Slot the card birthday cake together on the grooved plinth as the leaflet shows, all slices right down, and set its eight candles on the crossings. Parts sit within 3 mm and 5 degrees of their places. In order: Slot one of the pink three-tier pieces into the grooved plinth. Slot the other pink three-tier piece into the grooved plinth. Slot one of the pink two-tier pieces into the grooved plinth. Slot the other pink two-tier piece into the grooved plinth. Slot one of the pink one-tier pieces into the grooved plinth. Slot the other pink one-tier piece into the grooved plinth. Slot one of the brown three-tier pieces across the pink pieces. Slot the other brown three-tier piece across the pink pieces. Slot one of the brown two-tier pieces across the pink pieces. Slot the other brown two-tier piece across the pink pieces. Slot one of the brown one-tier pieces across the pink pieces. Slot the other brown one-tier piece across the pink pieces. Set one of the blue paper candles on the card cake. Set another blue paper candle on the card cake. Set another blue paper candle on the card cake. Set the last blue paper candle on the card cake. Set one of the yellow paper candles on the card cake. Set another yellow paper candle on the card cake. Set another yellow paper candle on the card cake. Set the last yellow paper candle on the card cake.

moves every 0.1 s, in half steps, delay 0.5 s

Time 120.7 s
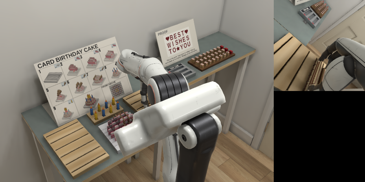C539 R526731514511598486580500560056t521513677i521619678m509562605r486557594l470555585e525631406

R500492500t501509499i501492500l501500496
R500478498t501510499i501491499m500500495r500500496l501501496
R500462496500498500500m500500496r500500496l501501496
R496452492500494500500i500491500m500500496r500500496
R485448485500486500500t500509500m500500496r500501496l500501497
R475446473500474500500m500500496r500501496l500501497
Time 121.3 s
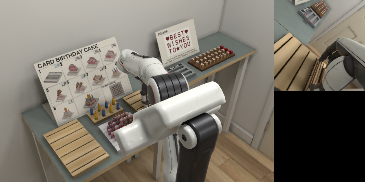C539 R526731514511598486580500560052t521516677i521616678m509562601r486557590l470556582e525631406

R466448463500466500500m500500496r499501496l500501497
R464454462500464500500m500500496r499501496l500501497
R462462462500464502500
R464466462500464502500m500501497r500502498l500501498
R464468460500464502500
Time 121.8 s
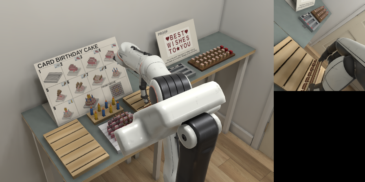C539 R523719511512598487572500569051t521517677i521616678m509562595r486558584l470557576e526627398

R462470460500462502500
R464474462498462502500m500501499r499502499
R464476462498462502500
R464478462500464502500
R464478460500464502500
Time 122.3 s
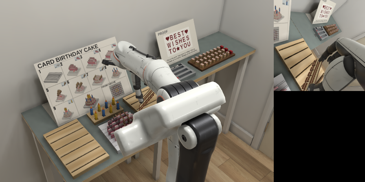C539 R513709501516598492544500590052t521517677i521616678m509563589r486560580l469559573e531622381

R464480462498464502500
R464482462498462502500
R464486462498462502500
R464488462498464502500
R464492464498464504500
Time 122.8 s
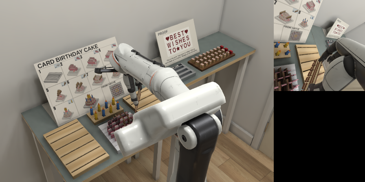C539 R503703491518598498510500599052t521517677i521616678m509564589r485561580l469559572e536620366

R464496464498462504500
R464502464500464502500
R466510463498464502500
R470524467498468504500
R477538475498476504500
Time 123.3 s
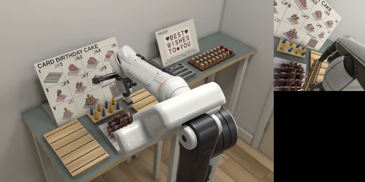C539 R493699481518598504475501597052t521517677i521616678m509564589r485561580l469559572e541620357

R485542485498486502500
R494536494498494502500
R500524498
hold
R502502500
